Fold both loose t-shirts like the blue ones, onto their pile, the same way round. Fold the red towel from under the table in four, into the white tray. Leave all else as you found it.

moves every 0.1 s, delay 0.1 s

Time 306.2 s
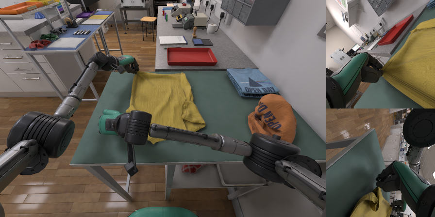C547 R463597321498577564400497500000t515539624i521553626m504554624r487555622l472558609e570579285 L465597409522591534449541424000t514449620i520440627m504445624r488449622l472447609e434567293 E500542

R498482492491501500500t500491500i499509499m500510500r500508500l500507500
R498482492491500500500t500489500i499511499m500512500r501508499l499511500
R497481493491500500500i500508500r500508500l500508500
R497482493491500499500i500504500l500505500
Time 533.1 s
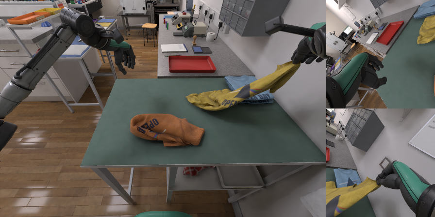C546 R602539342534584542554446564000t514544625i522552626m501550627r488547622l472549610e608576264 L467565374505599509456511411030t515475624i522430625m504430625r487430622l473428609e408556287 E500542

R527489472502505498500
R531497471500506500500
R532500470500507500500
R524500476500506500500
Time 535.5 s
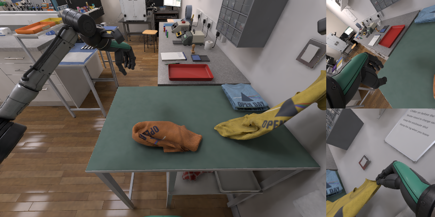C544 R619533328542581540560442556000t514544625i522552626m501550627r488547622l472549610e608582259 L467563376505599510456511411030t515475624i521430625m504430625r487430622l473428609e411559290 E500542

R500481500e493483501 L500481500e503481498
R500480500e494483501 L500480500e503481498
R500480500e494482501 L500480500e503481498
R499480500e493482501 L500480500e503481498
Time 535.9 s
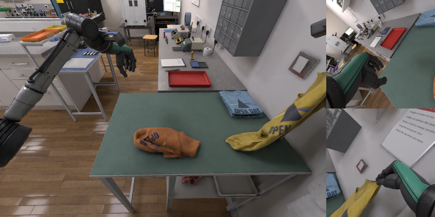C543 R619534331542581540560442556000t514544625i522552626m501550627r488547622l472549610e605582262 L467564379505599509456511411030t515475624i522430625m504430625r487430622l473428609e413559291 E500542

R499481500e493482501 L500481500e503481498
R500482500e493483501 L500482500e502482498
R500482500e493484502 L500482500e502483499
R500482500e493484502 L500483500e503484499
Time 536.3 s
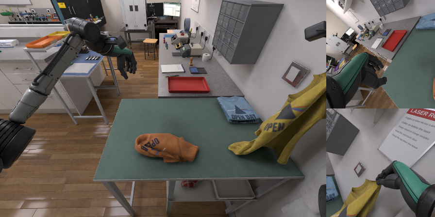C542 R618535332542582540560442556000t514544625i522552626m501550627r488547622l472549610e602584264 L467565380505599509456511411030t515475624i521430625m504430625r487430622l473428609e415560292 E500542

R500482500500500500500e493484502 L500483500e503484499
R500482500e491484503 L500482500e503484499
R500484500e490486502 L500484500e503485499
R500490500e489491500 L500490500e502489498
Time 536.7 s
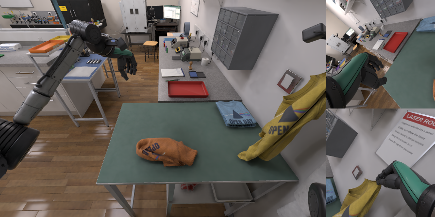C542 R618535333542582540560442556000t514544625i522552626m501550627r488547622l472549610e599587266 L467565381505599509456511411030t515475624i521430625m504430625r487430622l473428609e416562292 E500542

R500496500e490498501 Le502496498
Re494501502
L500500500
hold
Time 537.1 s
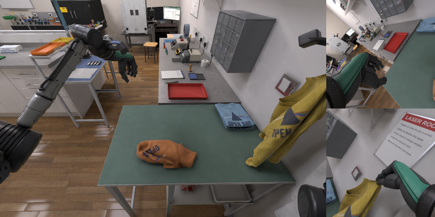C542 R619537333542582540560442556000t514544625i522552626m501550627r488547622l472549610e595588266 L467568381505599509456510411030t515475624i522430625m504430625r487430622l473428609e416563292 E500542

hold
hold
hold
hold
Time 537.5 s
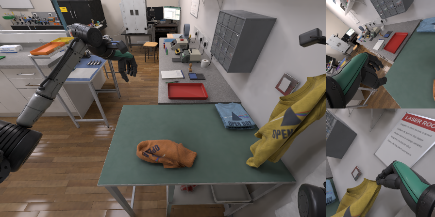C542 R619537333542582540560442556000t514544625i522552626m501550627r488547622l472549610e595588266 L467567381505599509456510411030t515475624i522430625m504430625r487430622l473428609e416563292 E500542

hold
hold
hold
hold
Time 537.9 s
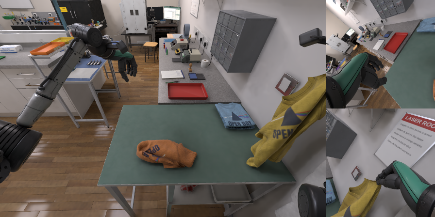C542 R619537333542582540560442556000t514544625i522552626m501550627r488547622l472549610e595588266 L467567381505599509456511411030t515475624i521430625m504430625r487430622l473428609e416563292 E500542

hold
hold
hold
R503512509498500501500
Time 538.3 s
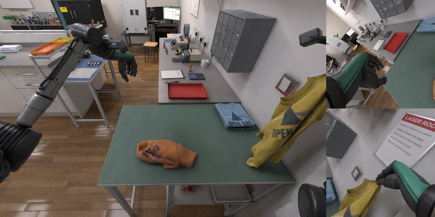C542 R619537333542582540560442556000t514544625i522552626m501550627r488547622l472549610e596588266 L467567381505599509456511411030t515475624i521430625m504430625r487430622l473428609e416563292 E500542

R506524518497500503500
R507529521497500503500
R507530521498500503500
R507529521498500503500
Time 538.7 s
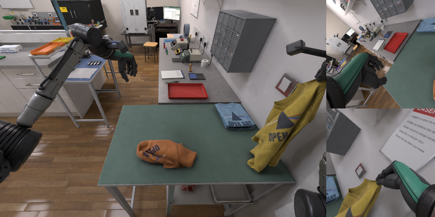C542 R621549341538585536562447558000t514544625i522552626m501550627r488547622l472549610e593592263 L467567381505599509456511411030t515475624i522430625m504430625r487430622l473428609e416563292 E500542

R507529520497500503500
R505528519497499503500
R502527518497498503500
R501527517497498503500
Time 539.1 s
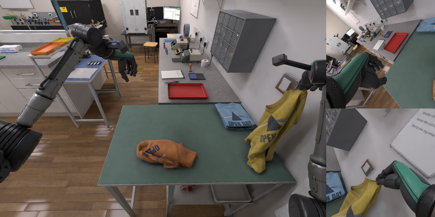C542 R623562350534588532563453562000t514544625i522552626m501550627r488547622l472549610e590593262 L467567381505599509456511411030t515475624i521430625m504430625r487430622l473428609e416563292 E500542

R501528517497499503500
R501528517497499503500
R501525516498499503500
R501515509499499502500
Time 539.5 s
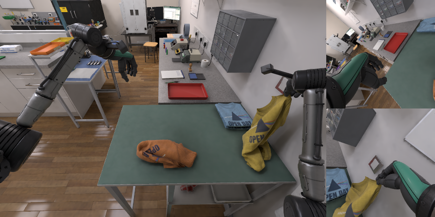C542 R624573356529591529564459565000t514544625i522552626m501550627r488547622l472549610e588594262 L467567381505599509456511411030t515475624i521430625m504430625r487430622l473428609e416563292 E500542

hold
hold
hold
R499499500
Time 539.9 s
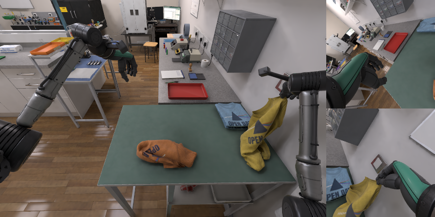C542 R624575358528592529564460565000t514544625i522552626m501550627r488547622l472549610e588595262 L467567381505599509456511411030t515475624i522430625m504430625r487430622l473428609e416563292 E500542

hold
R500500500 L500501500
R500505500e498505501 L500505500e502507500
R500512500e494514502 L500512499e503516500
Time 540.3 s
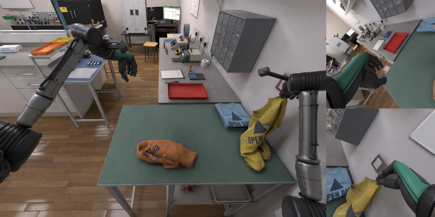C542 R624576358528592529564460565000t514544625i522552626m501550627r488547622l472549610e587595262 L467568381505599510456511411030t515475624i521430625m504430625r487430622l473428609e417563292 E500542

R500520500e491522503 L500520499e503523500
R500524500e491525503 L500524500e503526500
R500524500e491525502 L500525501e502526500
R500521500e494523503 L499522501e502524501
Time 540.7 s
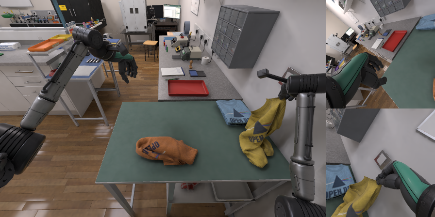C542 R624577358528592528564460565000t514544625i522552626m501550627r488547622l472549610e584595262 L467569380505599509456510411030t515475624i522430625m504430625r487430622l473428609e418564291 E500542

R500520500e495522503 L500520500e502523501
R500518500e496521504 L500518499e501522502
R500519500e495522504 L500518499e501522502
R500520499e494523504 L500519500e501523502
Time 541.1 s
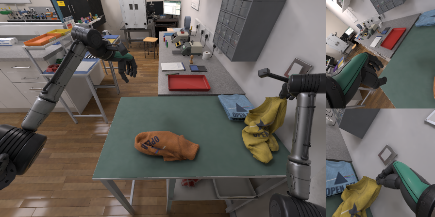C543 R624577357528592529564460565000t514544625i522552626m501550627r488547622l472549610e581597262 L467569379505599509456511411030t515475624i522430625m504430625r487430622l473428609e418567290 E500542

R500520500e495523504 L500520500e501523503
R500519500e495522505 L500519500e501523503
R500518500e494522506 L500518500e501523503
R500513499e495521508 L500514500e501521504
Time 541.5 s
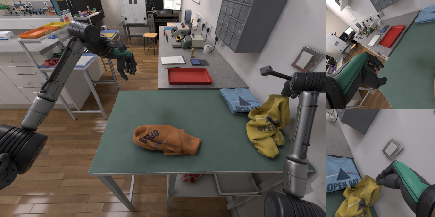C544 R624576355528592529564460565000t514544625i522552626m501550627r488547622l472549610e578597262 L467568377505599509456510411030t515475624i521430625m504430625r487430622l473428609e419567289 E500542

R500506499e495514508 L500506499e501514504
Re495505505
hold
hold
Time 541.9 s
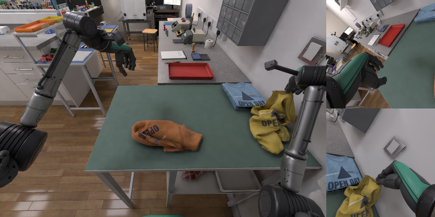C545 R624573353528592529564460565000t514544625i522552626m501550627r488547622l472549610e577596263 L467565376505599510456511411030t515475624i521430625m504430625r487430622l473428609e419566289 E500542

hold
hold
hold
hold
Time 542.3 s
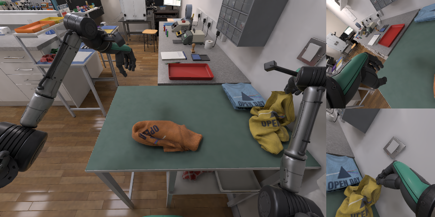C544 R624574353528592529564460565000t514544625i522552626m501550627r488547622l472549610e577597263 L467566376505599509456511411030t515475624i521430625m504430625r487430622l473428609e419567289 E500542

hold
hold
hold
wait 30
R501510492498500502500e503503491
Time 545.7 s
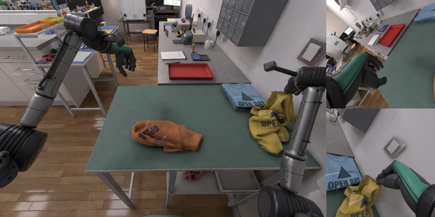C544 R624574353528592529564460565000t514544625i522552626m501550627r488547622l472549610e577597263 L467566376505599509456510411030t515475624i521430625m504430625r487430622l473428609e419567289 E500542

R502520484496500503500e505506482
R503523481496500504500e507507478
R503523481496500504500e506507479
R503523481496500504500e502507481
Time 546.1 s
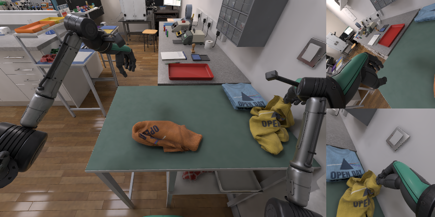C544 R624582347524594524566466567000t514544625i522552626m501550627r488547622l472549610e579599257 L467566376505599509456510411030t515475624i521430625m504430625r487430622l473428609e419567289 E500542

R502523482496500504500
R501522485496499504500
R500520488496499504500
R500520489496499503500
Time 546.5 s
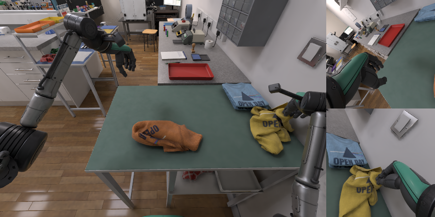C544 R625593339517597518567475570000t514544625i522552626m501550627r488547622l472549610e578602248 L467566376505599509456510411030t515475624i521430625m504430625r487430622l473428609e419567289 E500542

R499521489496498503500e504502483
R499520489496498503500e511500480
R499519489497499503500e507500483
R500512493
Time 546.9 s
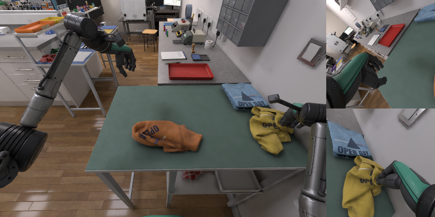C544 R624601335513598513566481572000t514544625i522552626m501550627r488547622l472549610e580603242 L467566376505599509456511411030t515475624i521430625m504430625r487430622l473428609e419567289 E500542

hold
hold
hold
hold
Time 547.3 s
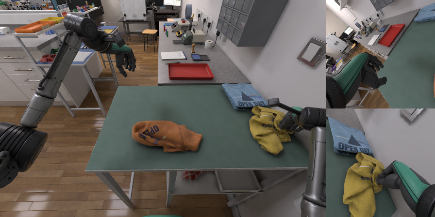C544 R624603333512598513567482572000t514544625i522552626m501550627r488547622l472549610e580603239 L467566376505599509456510411030t515475624i521430625m504430625r487430622l473428609e419567289 E500542

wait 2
Rt504526488i498484493m503493495r499504500l499504500
Rt501503497i499500498m502506499r499515502l498511501
Rt500488499i498516500m501513498r500516500l499519501
Rt500482500i496517500m501515500r500516499l501518500
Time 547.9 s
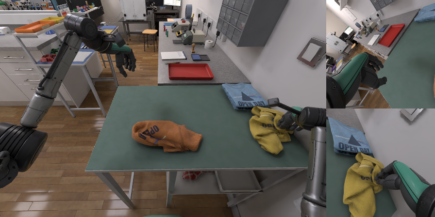C544 R624603333512598513567482572000t515545624i525554626m503554626r487556623l471556610e580603239 L467566376505599509456510411030t515475624i521430625m504430625r487430622l473428609e419567289 E500542

Rt500477500i498516499m502514499r501510499
Rt499487500i498506499m501509500l501505499
Rt499495500m500504500
Rr500501500
